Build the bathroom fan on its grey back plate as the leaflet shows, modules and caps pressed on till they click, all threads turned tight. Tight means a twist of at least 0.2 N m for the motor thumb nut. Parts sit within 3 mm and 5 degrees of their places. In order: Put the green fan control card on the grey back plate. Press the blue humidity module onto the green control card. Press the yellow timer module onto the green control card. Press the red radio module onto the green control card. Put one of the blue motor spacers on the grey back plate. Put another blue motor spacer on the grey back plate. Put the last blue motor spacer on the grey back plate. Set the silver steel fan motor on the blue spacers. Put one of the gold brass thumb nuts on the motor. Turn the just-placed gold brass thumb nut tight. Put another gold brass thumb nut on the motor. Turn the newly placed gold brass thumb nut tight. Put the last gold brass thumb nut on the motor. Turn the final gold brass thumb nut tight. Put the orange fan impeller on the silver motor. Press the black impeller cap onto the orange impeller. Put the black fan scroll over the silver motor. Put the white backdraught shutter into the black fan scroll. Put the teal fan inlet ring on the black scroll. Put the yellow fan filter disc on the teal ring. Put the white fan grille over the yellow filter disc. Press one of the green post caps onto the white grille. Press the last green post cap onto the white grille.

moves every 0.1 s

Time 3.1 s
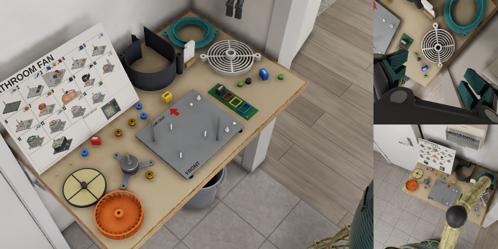C553 R542724539501600500539500592112e600599457

hold
R500499500 B500500503
B500500509
B500500519
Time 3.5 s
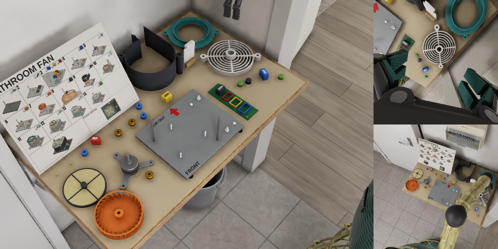C553 R539724537500600500537500593112e599599456

B500500529
R498500498 B500500538
R498500498 B500500546
R499499498 B500500553
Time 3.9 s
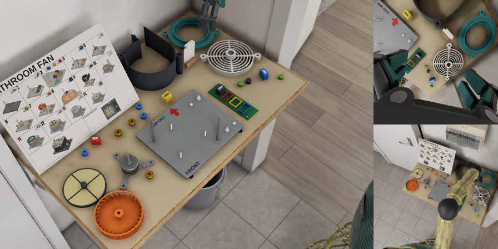C553 R516724521500600500525500597112e587599449

R499499498 B500500560
B500500566
B500500572
B500500576
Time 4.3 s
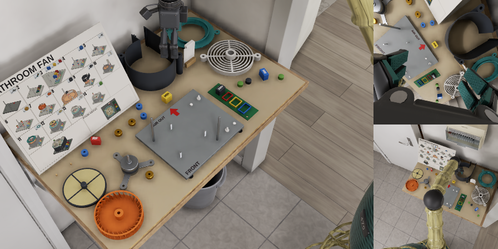C553 R483724488501600500505500600112e568599434

R499499498 B500500578
B500500579
B500500580
B500500579
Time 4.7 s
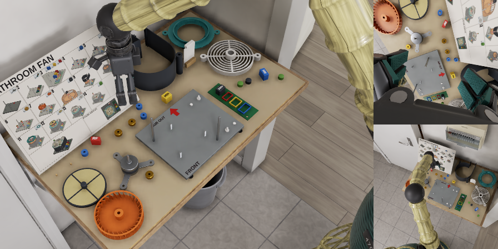C553 R454724442501600500480500598112e550599411

B500500577
R501500500 B500500574
B500500570
B500500564
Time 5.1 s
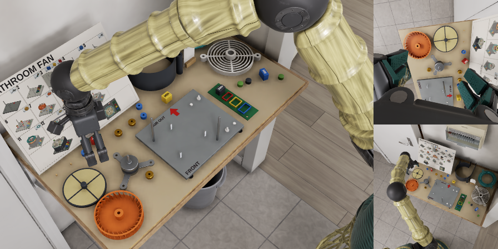C553 R438724396501600500459500591112e538599386

R501499501 B500500558
B500500551
B500500543
B500500535
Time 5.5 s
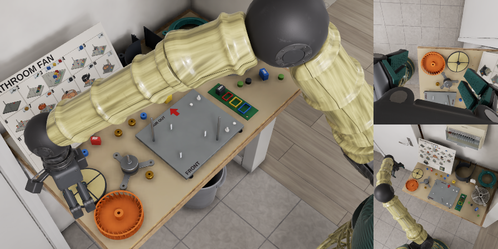C553 R434724364501600501446500584112e534599367

R501499501 B500500526
R501499502 B500500516
R500500503 B501500507
R500500502 B506500501
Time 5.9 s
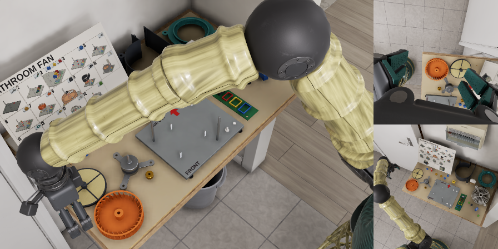C553 R433724355500600500443500582112e533599361

B516500499
B528500499
B540500499
B549500499
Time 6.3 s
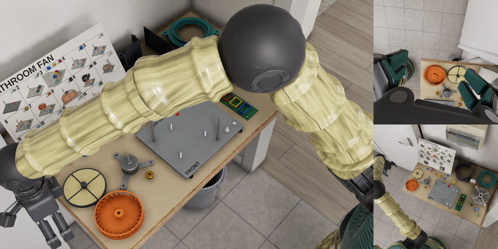C553 R421723347500600500443500582112e524599355

B555500498
B558500498
B559500499
B558500499
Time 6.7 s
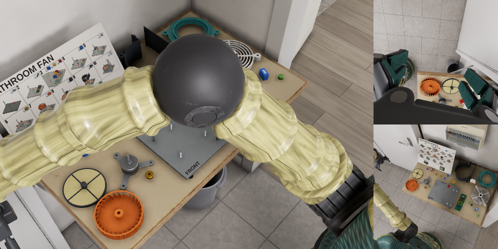C553 R400724333500600500443500582112e503599341

B553500499
B545500499
B535500499
B524500500
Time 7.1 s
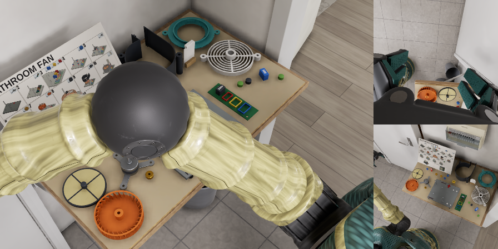C553 R385724324501600500443500582112e487599329

B511500500
B503500497
B500500490
B499500480
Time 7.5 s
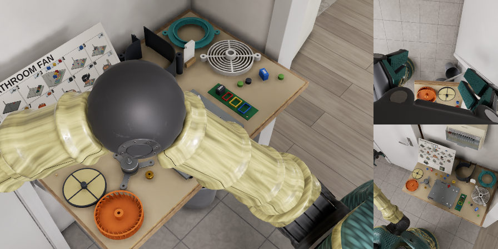C553 R385723327500600501445500584112e485599329

B499500471
R500500502 B500500464
B500500456
R501499501 B500500448
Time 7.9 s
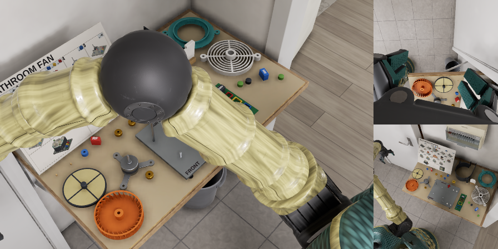C553 R388724354501600500456500590112e487599342

B500500441
R501500501 B500500436
R501500501 B499500431
B500500427
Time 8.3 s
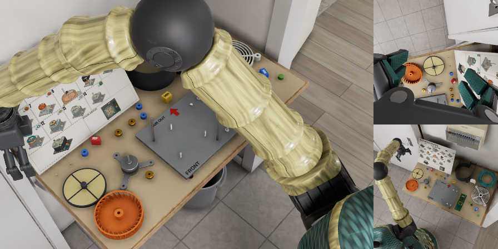C553 R401724397501600500475500597112e495599365

B500500423
R500499500 B500500420
B500500419
R501499500 B500500419
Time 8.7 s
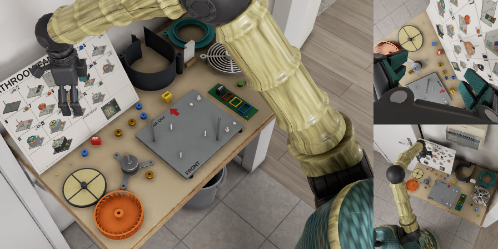C553 R427724445501600500499500600112e510599390

B500500420
B500500422
B500500425
B500500428
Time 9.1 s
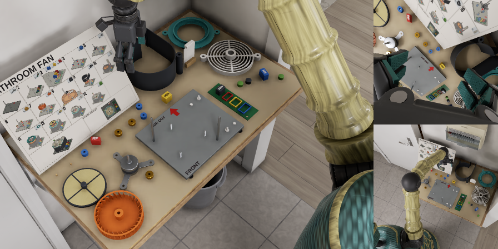C553 R463724483500600500522500597112e531599410

B500500433
B500500438
R499499498 B500500444
B500500451
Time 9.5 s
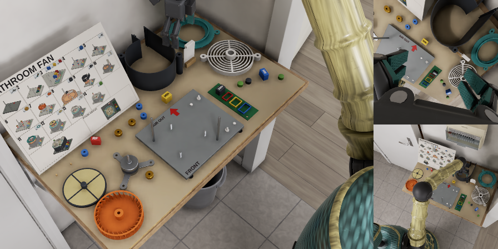C553 R496724506500600500540500592112e551599422

B500500459
R499500499 B500500467
R498500499 B500500475
B500500484
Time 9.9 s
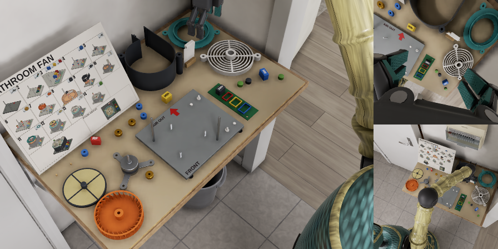C553 R514724515500600500548500588112e563599427

R498499498 B500500493
hold
hold
hold
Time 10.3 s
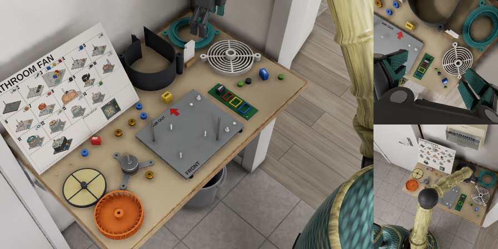C553 R515724515500600500549500587112e564599428

hold
R502506498500495500460
R503513495500489500460
R506522491500482500460
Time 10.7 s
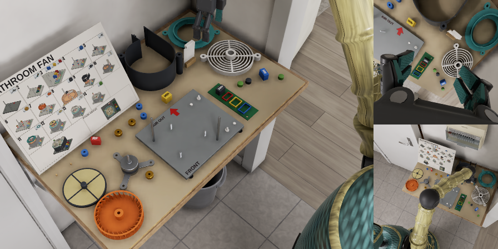C553 R516728514501600500538500592084e565599429

R509531489500475500460
R511537487500470500462
R512541486500467500500
R512542485500466500500
